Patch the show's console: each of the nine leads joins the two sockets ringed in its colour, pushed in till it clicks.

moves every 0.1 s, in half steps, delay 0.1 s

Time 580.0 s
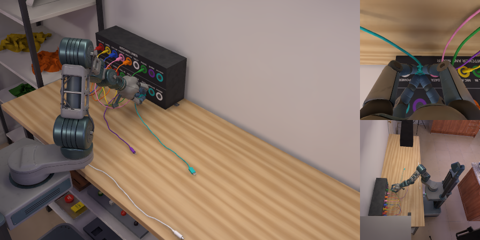C538 R472734603550565558476446581011t500479656i520500656m500509651r491500651e427640519

R509504515t500516492i475500486m500488493r512500493
Rt500511496i483500492m500496498r504500498
Rt500508497i488500494m500500501r499500500
hold
Ri487500494m500499499r502500499
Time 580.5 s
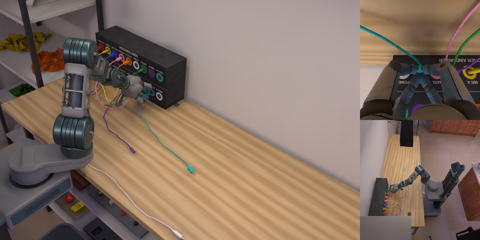C538 R475735607550565558476446581013t500478657i521500656m500511652r489500652e428642522

hold
hold
R502500504t500513494i480500490m500492495r508500495
R507502507t500514493i479500489m500490494r510500494
R508502510499498502500t500515493i478500489
R506500509
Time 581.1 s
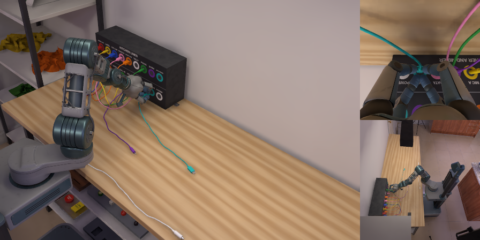C538 R476736608550565558476446581012t500479656i521500656m500510651r490500651e429642523

R506500506
R504500505
R504500505
R504500505502500501500
R506500506503500502500
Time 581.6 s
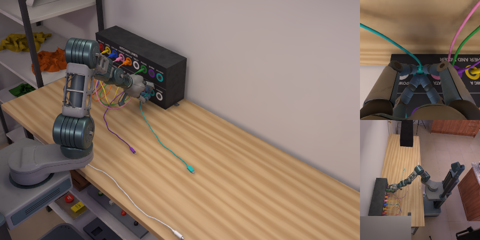C538 R477736609549565558476446581012t500479656i521500657m500510651r490500651e430643524

R507500504503500502500
R507500507498500499500t500517491i473500484m500487492r513500492
R506500509496500495500t500520489i469500481m500483489r517500489
R506500509t500523487i465500477m500479485r521500485
R509500508503500499500t500525485i461500473m500476482r524500482
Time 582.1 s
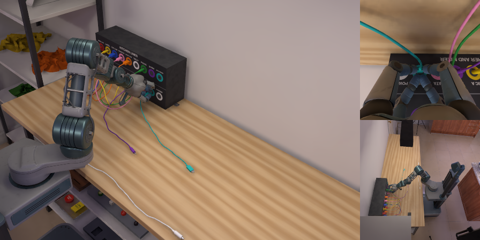C538 R478736610549566558476447581010t500480656i521500657m500509651r491500651e430643524

Rt500528483i458500468m500473478r527500478
R507500507502502501500t500529482i456500466m500471476r529500476
hold
Ri457500466
R505500503501500498500
R505500503505500496500
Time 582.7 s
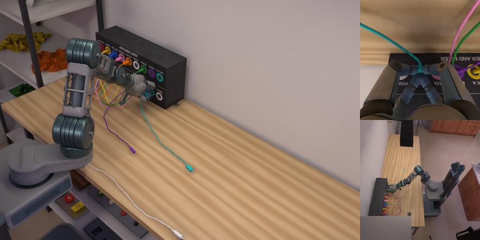C538 R478736611548566558477446581009t500481655i520500656m500508651r492500651e431644525

R504498500514498492500
R503498499522498487500
R501498498524500484500
R501498498523500481500
R501498498523500481500
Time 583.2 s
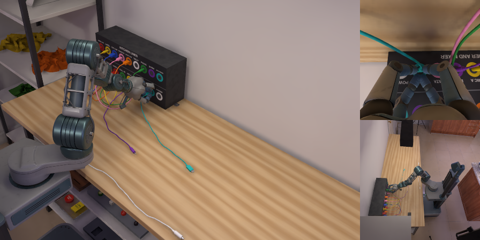C538 R478736610552554566471439574009t500481655i521500656m500508651r492500651e429645526

R501498498523502481500
R501498498523502481500
R502498501519500484500
R506496506510500492500
R509496512501500498500
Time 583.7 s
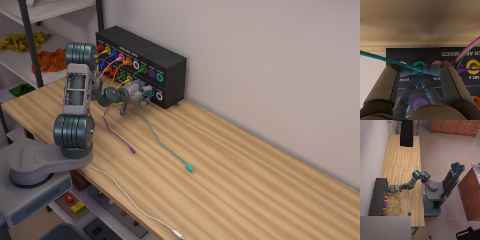C538 R478736610559533573462432562009t500481655i521500656m500508651r492500651e425653536

R512494515
R514496516
R515496518
R515496518
R516496519
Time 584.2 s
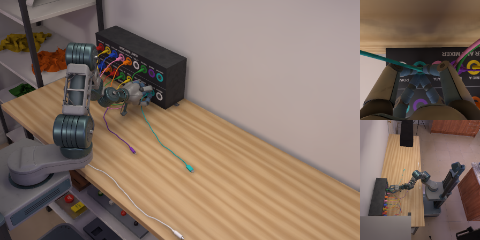C538 R478736610559535573462432563009t500481655i520500656m500508651r492500651e426653536

R516498519
hold
hold
R512498512
R506500506503500499500
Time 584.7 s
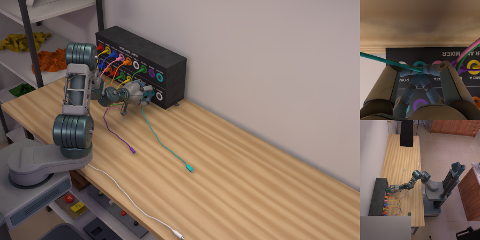C538 R478736610559535573462432563009t500481655i521500656m500508651r492500651e426653536

R502500501500500500500
R499500497
R498502496
R496502495t500526484i459500469m500474479r526500479
Rt500521488i465500477m500480486r519500486
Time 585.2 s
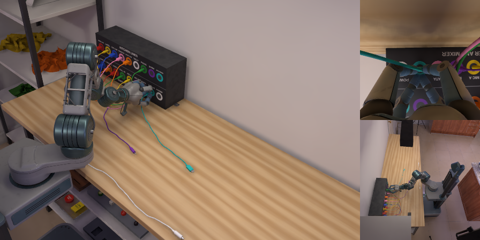C538 R478736610559535573462432563009t500481655i521500656m500508651r492500651e425652536

Rt500524486i462500473m500477482r523500482
Rt500527483i458500468m500473478r527500478
Rt500528482i456500466m500471476r528500476
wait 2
R497500498t500525484i460500470m500475480r525500480
R498500499t500512493i477500486m500491494r509500494
